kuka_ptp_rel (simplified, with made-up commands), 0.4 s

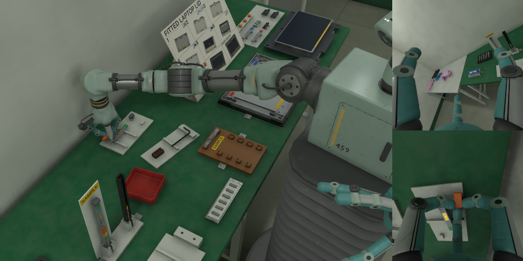R joints 16 65 15 37 89 -112 102, 260 -768 762, 0 8 -100, -47 -88 -7, 10, tips 0 -13 132, 14 9 132, -8 4 132. L joints 79 49 -43 144 -139 66 -74, 431 53 1255, 61 -79 -11, -78 -56 -28, 142, tips 0 82 147, 71 -41 147, -71 -41 147. Torso joints 339. Base. Camera 894 127 1881, -54 -44 -72, -63 78 0

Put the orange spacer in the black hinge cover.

R: PTP_REL {A1 -0.11, A2 0.40, A3 0.26, A4 0.72, A5 0.72, A6 -1.15, A7 0.97}
R: GRIP(5.5)
R: SET_index({index_x -1.1, index_y -0.1, index_z -0.2})
